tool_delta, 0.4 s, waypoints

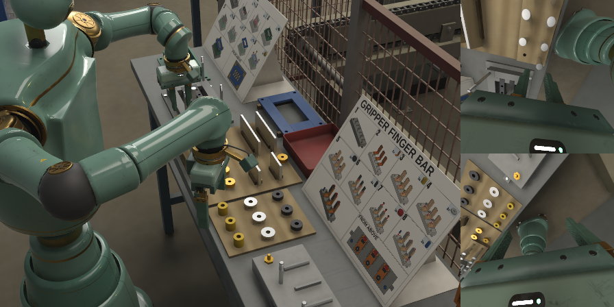R -56 822 906, -1 100 -1, -26 -1 -97, 110. L -158 909 1413, 1 100 0, -94 1 -33, 30. Base. Camera 1041, -1 61 79, 100 2 0

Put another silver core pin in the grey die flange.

R500500500 L506504552500501500500 B500500500
